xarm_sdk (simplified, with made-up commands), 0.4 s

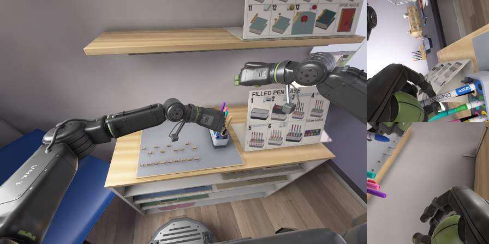R 551 -313 315, 78 -20 -59, 25 97 1, 8, tips 20 27 125, 21 61 126, 5 39 109, -9 34 64, -20 35 59. L 462 -211 191, 58 -60 -55, 70 71 -4, 0, tips 23 -41 123, 23 -62 125, 5 -37 69, -9 -34 64, -20 -36 59. Base. Camera 103 -13 585, 69 -9 -72, -13 -99 0
right.set_servo_cartesian([551.3, -312.8, 314.7, 179.5, 54.1, 165.1])
right.set_gripper_position(74)
right.move_thumb(19.8, 26.6, 124.8)
right.move_index(20.9, 60.7, 125.5)
right.move_middle(4.7, 39.1, 109.1)
right.move_ring(-9.1, 34.4, 64.2)
right.move_little(-20.1, 34.8, 58.9)
left.set_servo_cartesian([462.2, -211.0, 190.8, -176.0, 56.6, 138.6])
left.set_gripper_position(0)
left.move_thumb(23.0, -40.7, 123.2)
left.move_index(23.1, -62.3, 124.8)
left.move_middle(5.3, -37.3, 68.6)
left.move_ring(-9.0, -34.0, 64.2)
left.move_little(-19.9, -35.6, 58.7)
base.move(0.0, 0.0, 0.0)

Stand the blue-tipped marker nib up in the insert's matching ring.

right.set_servo_cartesian([551.2, -312.6, 314.7, 179.6, 54.2, 165.3])
right.set_gripper_position(72)
right.move_thumb(20.1, 26.9, 124.3)
right.move_index(20.9, 60.1, 125.2)
right.move_middle(4.8, 39.4, 109.3)
right.move_ring(-9.3, 34.5, 63.8)
right.move_little(-18.9, 34.2, 59.7)
left.set_servo_cartesian([462.6, -226.0, 179.7, -181.2, 62.8, 131.3])
left.move_thumb(23.0, -50.5, 119.5)
left.move_index(22.0, -53.3, 121.8)
left.move_middle(5.4, -37.3, 68.6)
left.move_ring(-9.1, -33.4, 64.5)
left.move_little(-19.2, -35.2, 59.4)
base.move(0.0, 0.1, 0.0)
